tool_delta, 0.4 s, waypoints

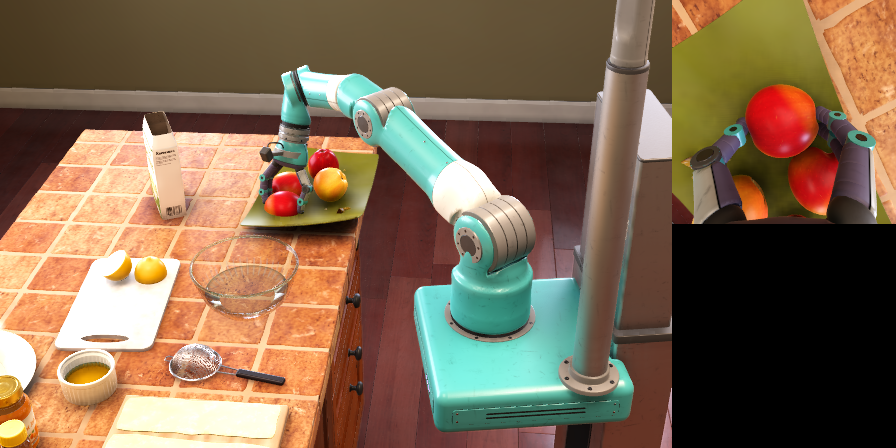R -141 1011 1701, -20 94 -28, -83 0 56, 65, tips 0 -42 122, 10 36 123, -10 39 123. Camera 1036, -2 53 85, 100 4 0

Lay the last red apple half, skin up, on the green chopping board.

R504499488500500500509t500495500i500505500m500505500
